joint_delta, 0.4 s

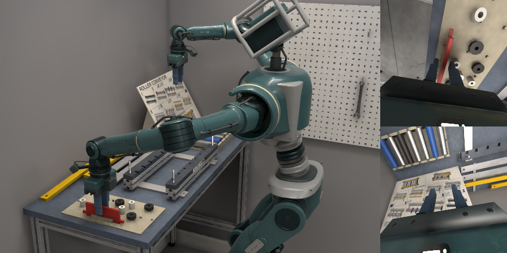R joints 129 37 -121 83 -59 89 -143, 508 -233 1092, 0 0 -100, 0 100 0, 38. L joints 102 72 -122 87 -85 70 12, 440 478 844, 0 0 -100, -1 -100 0, 25. Torso joints 366. Base. Camera -314 1534 1586, 37 -86 -34, -92 -40 1

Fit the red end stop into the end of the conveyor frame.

L499500500501499498501475 B500500500
